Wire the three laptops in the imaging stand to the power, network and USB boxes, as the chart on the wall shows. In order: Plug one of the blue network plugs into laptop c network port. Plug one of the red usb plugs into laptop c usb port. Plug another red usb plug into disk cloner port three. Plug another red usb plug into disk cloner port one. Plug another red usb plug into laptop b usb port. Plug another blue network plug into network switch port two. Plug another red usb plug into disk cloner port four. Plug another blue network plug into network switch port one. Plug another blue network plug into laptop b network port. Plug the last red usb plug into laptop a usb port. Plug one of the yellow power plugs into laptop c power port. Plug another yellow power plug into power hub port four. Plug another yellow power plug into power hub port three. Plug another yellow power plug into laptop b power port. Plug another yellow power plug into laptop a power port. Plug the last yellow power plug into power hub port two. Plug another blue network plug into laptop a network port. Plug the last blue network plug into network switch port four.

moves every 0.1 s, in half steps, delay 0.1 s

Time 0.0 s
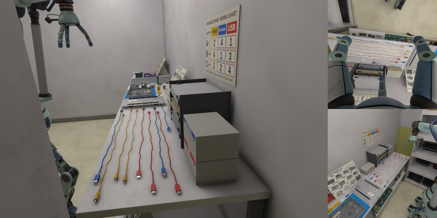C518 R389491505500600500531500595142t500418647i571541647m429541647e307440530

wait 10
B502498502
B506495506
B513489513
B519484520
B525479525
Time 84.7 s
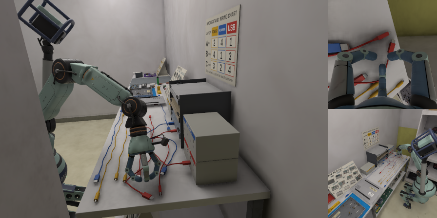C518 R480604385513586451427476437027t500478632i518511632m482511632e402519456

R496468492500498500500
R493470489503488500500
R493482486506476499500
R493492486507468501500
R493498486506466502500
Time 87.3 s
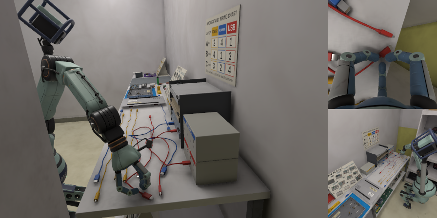C518 R478606377541587471487475404015t500484632i513507631m487507631e395515449

R501510498t500499501i501501501m499501501
R501510498t500501500i498499500m502499500
R500510500t500503499i496498498m504498498
R500508500500498500500t500500501i501500501m499500501
R500508500t500500501
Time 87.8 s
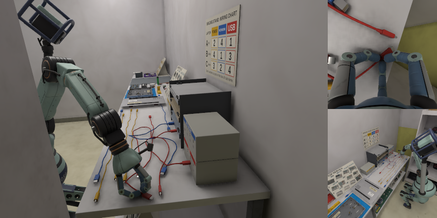C518 R478609376541586471487475404009t500486631i510506630m490506631e396516448

R500508500m497502502
Ri501501501
Rt500499501
hold
Rt500498501m498501501
Rt500504501i496498500m503498501
R500508500
Ri496498500m504497500
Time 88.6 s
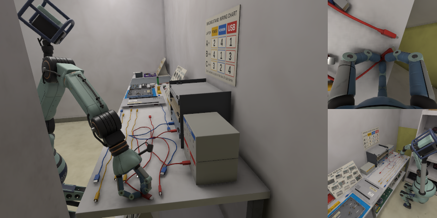C518 R478609376541586472487475404012t500486632i512507633m488507632e396516448

Rt500505500i496497500m504497500
Rt500499500m504497500
Rt500502498i497498498m503498498
R500506500t500505497i494496496m506496496
R500500500
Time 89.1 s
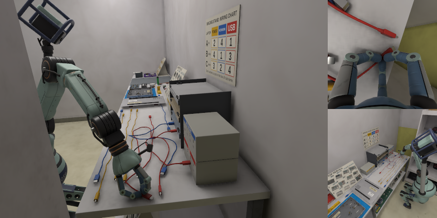C518 R478609376542586471487474404006t500489633i511506633m492505633e396516448

R500488500t500505497m506496495
R501474498t500505497i496498498m506495495
R500468500t500506496i496498498m507495494
R499468502
R497474503
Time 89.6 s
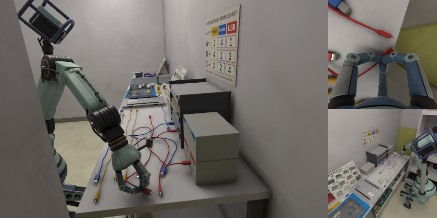C518 R478604376542586472487475404001t500491633i506503630m492506633e395515449

hold
hold
hold
R505490512500496497500
R510480529500492497500
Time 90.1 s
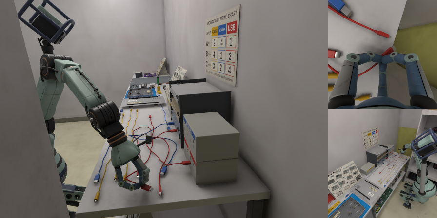C518 R478602377542586472488475404001t500491633i506503630m492506633e394514450

R516470547500486497500
R523464557498478496500
R525458570498472493500
R531458585498468493500
R535474593499464494500
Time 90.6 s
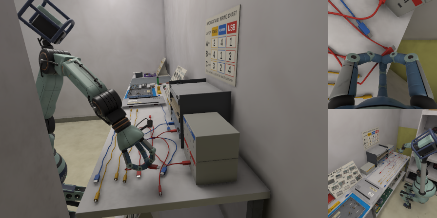C518 R484592393550584479505473404001t500491633i506503630m492506633e390509456

R536496595503462497500i495498497m508494493
R536518589504464498500t500507495i495497496m509493492
R532532581506468499500t500508495i494497496m510493492
R531538569506470499500
R533536558504474498500
